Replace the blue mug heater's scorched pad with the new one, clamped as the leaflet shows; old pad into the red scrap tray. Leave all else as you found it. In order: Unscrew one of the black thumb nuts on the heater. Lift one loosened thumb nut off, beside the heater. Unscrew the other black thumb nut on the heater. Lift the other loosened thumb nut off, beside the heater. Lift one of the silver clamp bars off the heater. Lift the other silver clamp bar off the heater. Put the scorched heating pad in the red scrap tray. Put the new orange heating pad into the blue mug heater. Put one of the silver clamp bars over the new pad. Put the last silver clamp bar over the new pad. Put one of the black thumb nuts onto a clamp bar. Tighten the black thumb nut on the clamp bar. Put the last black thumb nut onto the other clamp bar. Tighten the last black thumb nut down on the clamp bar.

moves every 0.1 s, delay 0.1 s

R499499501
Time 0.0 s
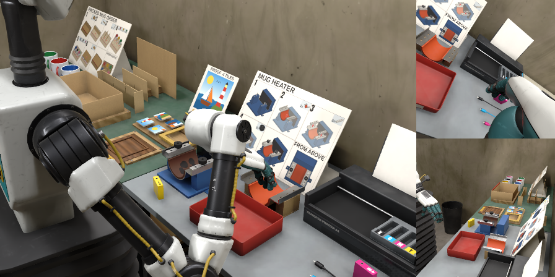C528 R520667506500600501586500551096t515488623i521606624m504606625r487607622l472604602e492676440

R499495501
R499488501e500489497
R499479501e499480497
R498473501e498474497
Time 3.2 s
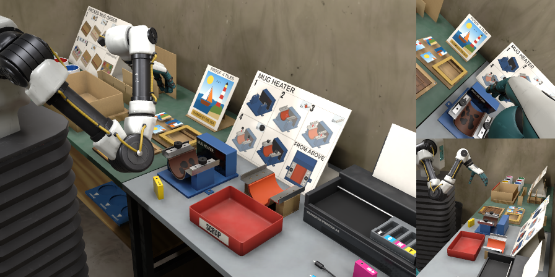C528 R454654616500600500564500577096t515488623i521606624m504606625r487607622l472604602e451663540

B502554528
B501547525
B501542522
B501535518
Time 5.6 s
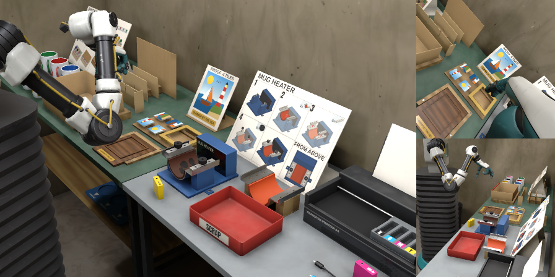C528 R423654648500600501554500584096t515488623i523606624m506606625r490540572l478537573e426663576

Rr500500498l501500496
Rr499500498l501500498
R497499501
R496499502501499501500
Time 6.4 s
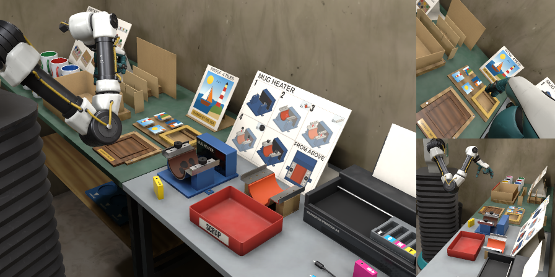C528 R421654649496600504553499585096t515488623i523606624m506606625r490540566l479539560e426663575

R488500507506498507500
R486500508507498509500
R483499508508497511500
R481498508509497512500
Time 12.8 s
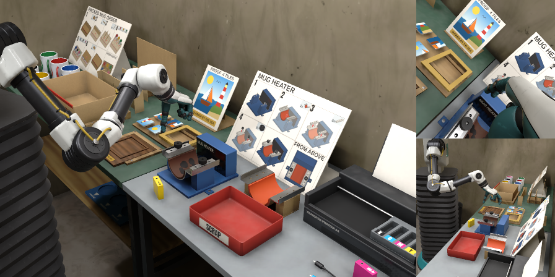C528 R474689632500600500565500576095t515491624i523599625m506603625r490540566l479539560e422663546

R500510501499521500500t500513500i501489500m500488500
R500511501499521500500t500512500i500488500m500488500
R500510501500520499500t500513500i500487500m500488500
R500510501500520499500t500513500i500488500m500488500
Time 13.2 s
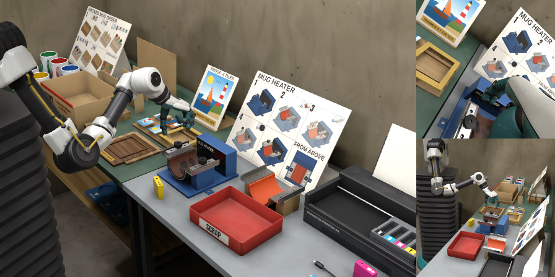C528 R475693632499600500584500554062t515507624i524583625m506587625r490540566l479539560e413672555

R500511500499520500500t500511500i500495500m500488500
R500511500499520500500t500508500i500496500m500495500
R500510501500520500500t500502500m500495500
R500510501500521499500t500498500i500499500m500499500
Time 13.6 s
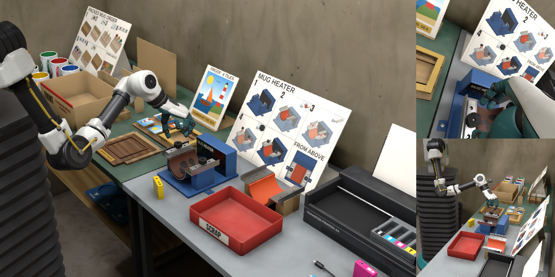C528 R475698632500600500596500528039t515520624i524574625m506575625r490540566l479539560e405677565

R500510501499521499500t501508498i499495499m500493498r500501499l500500498
R499511500499520500500t500502500i500499500m500499500r500501500l500500499
R500510501500520500500t501511498i500495499m500495499r500500499l500500499
R499510500500520500500t499497501i500502501m500502501r500500501l500500501
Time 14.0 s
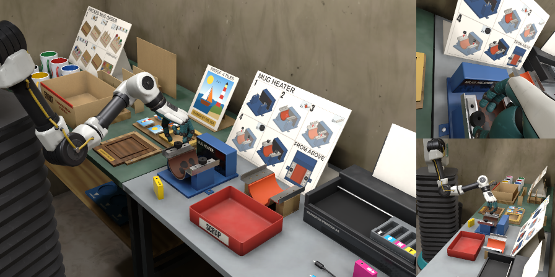C528 R476703632500600500600500500032t516523624i523571625m506571625r490541566l479539559e400678574

R499509500500519499500
R499506500500512500500t499495501
hold
hold
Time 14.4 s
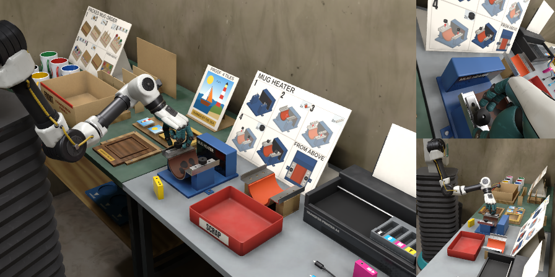C528 R476707633500600501598500478036t515522624i523572626m506572625r490540567l478539560e398679581

hold
hold
hold
R498498499
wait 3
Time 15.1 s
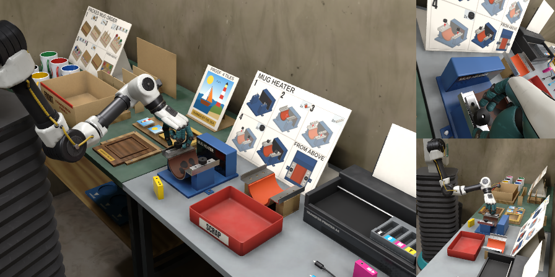C528 R476707632500600500598500478036t515522624i523572626m506572625r490540567l478539560e398679580

R500499500499517500500t500501500i500498500
R500499500499534500500t501508499i500495499m500497499r500500499l501500499
R499498502500542499500t500501500i500498500m501500500l501500500
R499498502500543499500t500508499i500495499m500496499r500500498l500500499
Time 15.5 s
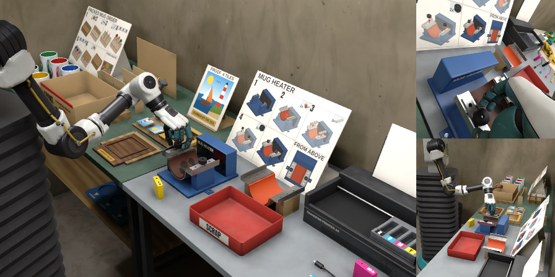C528 R476707632499600500590501457033t515523624i523570626m506572625r490540566l479539560e399677586

R499498501500543500500t499501500i500498500m500496500r500499500l500501500
R499498500499540500500t500508498i500495499m500496499r500500499l500500499
R499498499499527500500t502518495i499491498m500492498r500500497l501501498
Rt503521493i499490497m500492497
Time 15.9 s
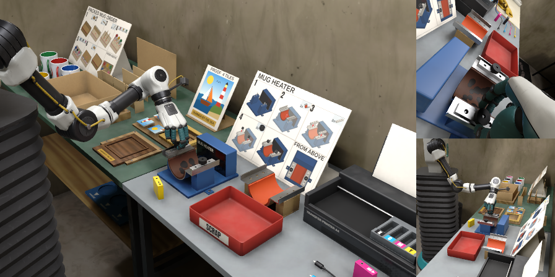C528 R476707632500600500551500414024t514528624i523566625m506567625r490540565l479539559e404670600

Rt503518494r500500497l501500497
Rt503522493i499489497m499491497r500500497l500500498
Rt504526490i498487496m499489496l500500498
R499497499500496500500t504527490r500500497l500500498
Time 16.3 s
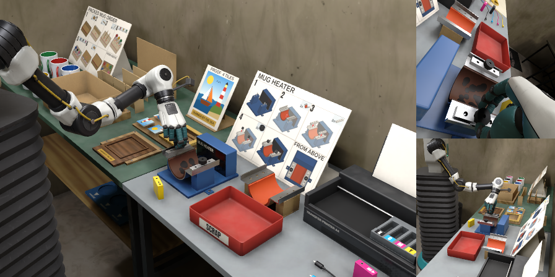C528 R476707633500600500543500410020t515530623i524564625m506565624r490540562l479540556e406669602

R499498499500477500500t504528489i498486496m500488496l500501498
R499498499501455500500r500501497l500501498
R499498498501442500500
R499498499500440499500i498486495m500488495r500501498l500501498
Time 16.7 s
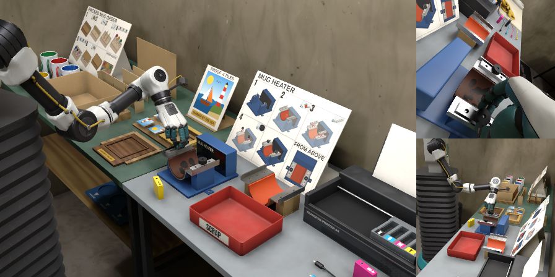C528 R476707633499600500567501426019t515531624i524564625m506565624r490540559l478541553e402673596

R499498499500440499500
R499498500500439499500
R499498500500438499500t502529488r500501499
R499498500500439500500
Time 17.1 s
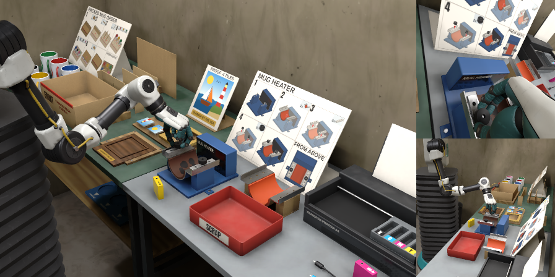C528 R476707632499600500600501500018t516530624i524563625m506564624r490541557l478542552e399679574

R499498500501441500500
R499498501501443500500i497486495r499502499l500500499
R499498501501446500500
R498498501501450500500
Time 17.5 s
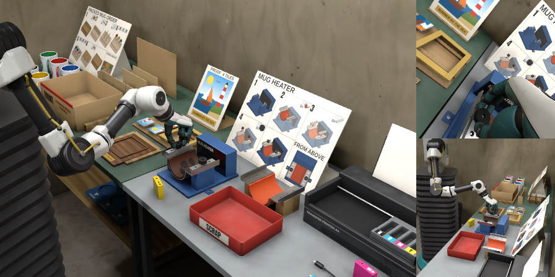C528 R476707632500600499569501572018t516531624i524563625m506564624r490542556l478542551e411672552

R498498501501452500500
R499498501501451500500
R499498501501451500500
R499498501501450500500
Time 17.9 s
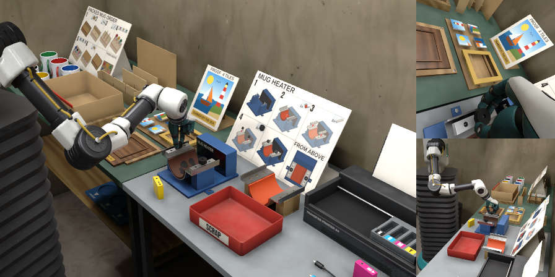C528 R476707632500600499508501600018t515531624i524563625m506564624r490543555l478542551e424661548

R499498501500449501500
R499498501500447501500
R499498501500444500500
R498498501500453500500
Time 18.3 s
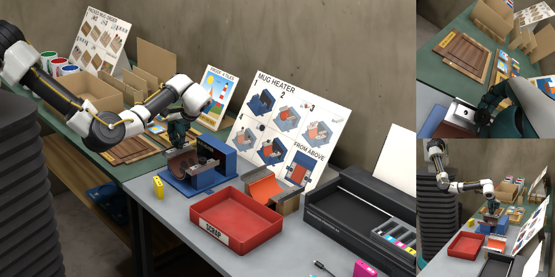C528 R476707632500600500441500581018t515531624i524564625m506565624r490543555l478542551e431658566

R497498501500473500500
hold
hold
hold
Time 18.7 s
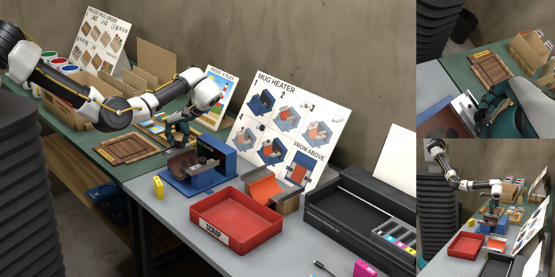C528 R476707632500600500413500549018t516531624i524564625m506564624r490543555l478542551e432655581

Rt500516495i499492498m500493498
Rt500502500i500499500m500499500
Rt500498500i500502500m500502500
R497498500500500500500
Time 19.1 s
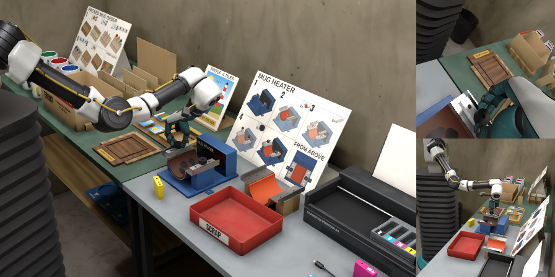C528 R476707632500600500413500549021t515529624i524564625m506565625r490543555l478542551e432655581

hold
Rm500499500
R499499500500510500500t500499499i500503500m500502500
R500499500500531499500
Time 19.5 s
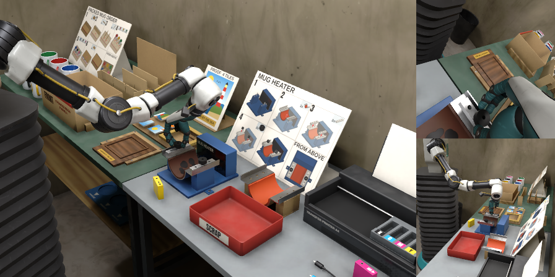C528 R476707632500600500413500550024t515526624i524566625m506566624r490543555l478542551e432655581

R499499499500548499500t500499499m500502500
R498497498500554500500t500498500r500499501l500499501
R497497499501553500500t500498501i500501500m500501500r501497503l501497503
R498497501501550500500m500501501r500499505l500499504
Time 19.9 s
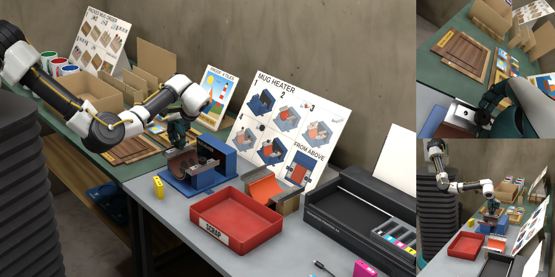C528 R476707632500600499459501591028t515525623i524568625m506568624r490543556l478541551e430659562

R498498502501549500500i500501500m500502501r500497505l501499503
R499498501501548499500r500499507l501500506
R499499501501547499500
R499498501500548499500
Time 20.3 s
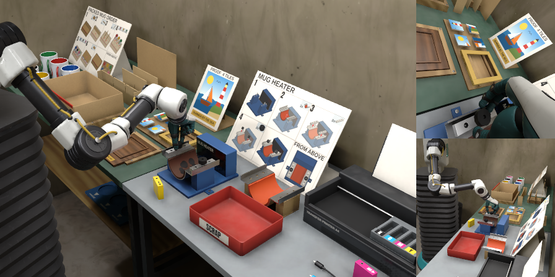C528 R476707632499600500526501597031t515524624i524569625m506570625r490540563l479539557e423662547

R499498501500551499500r500500502
R499499500500554499500r500500501l500500501
R500499501499556499500
R500499501499559499500
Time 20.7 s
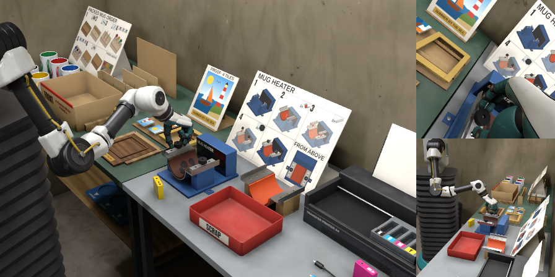C528 R476706632499600501583500556031t515523624i524569625m506570625r490540566l479539559e409673554

R499498501499560499500
R499499501498560500500
R499499501498560500500
R499498501498560500500t500503500i500497500m500497500
